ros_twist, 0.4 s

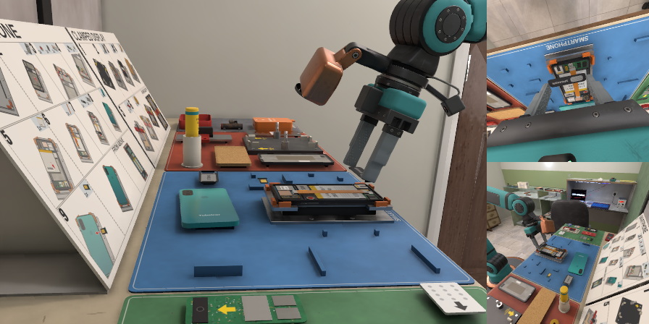R 515 71 69, 35 0 -94, -2 100 -1, 68. Camera 750 679 240, -9 -96 -26, -100 8 3

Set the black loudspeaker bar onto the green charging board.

twist: {linear: {x: -0.006, y: 0.012, z: -0.035}, angular: {x: 0.00, y: 0.00, z: 0.00}}
gripper: {position: 0.065}
